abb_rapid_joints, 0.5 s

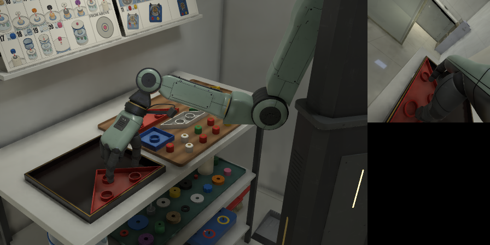R joints -71 9 98 29 -83 -56, 143 513 60, 5 4 -100, -62 79 0, 50, tips 19 9 149, 20 104 151, 8 52 88, -14 49 78. Torso joints 705. Base. Camera -795 565 718, 85 -21 -48, -23 -97 1
MoveAbsJ [-71.2,9.4,98.0,28.6,-83.0,-55.6], vmax, fine, tool0;
g_MoveTo 49.8;
Set_thumb [19.3,8.9,149.3];
Set_index [19.8,103.7,150.6];
Set_middle [7.9,51.9,88.1];
Set_ring [-13.7,48.7,78.0];
Set_torso [704.5];
Set_base [0.0,0.0,0.0];

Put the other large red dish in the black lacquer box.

MoveAbsJ [-54.3,13.0,94.9,34.6,-93.2,-68.0], vmax, fine, tool0;
g_MoveTo 60.1;
Set_thumb [19.3,2.4,148.8];
Set_index [19.8,109.5,149.9];
Set_middle [7.9,52.0,89.9];
Set_ring [-13.7,48.8,79.8];
